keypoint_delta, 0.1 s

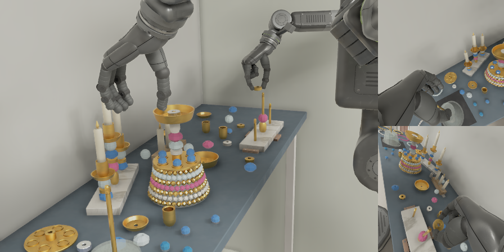R 206 342 1399, 6 98 -19, -96 1 -27, 13, tips 15 28 124, 15 66 125, 6 44 65, -10 42 58, -21 41 52. L -82 181 678, 8 98 18, 91 1 -41, 47, tips 15 -16 124, 21 -78 126, 4 -78 125, -12 -78 122, -27 -80 109. Base. Camera 518, -2 32 95, 100 5 0

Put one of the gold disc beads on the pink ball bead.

R500500500489499496513499503t500505499i501494499m500500500r500500500l500500500 L500500500504500498496500502t500500500i500500500m500500500r500500500l500500500 B500500500
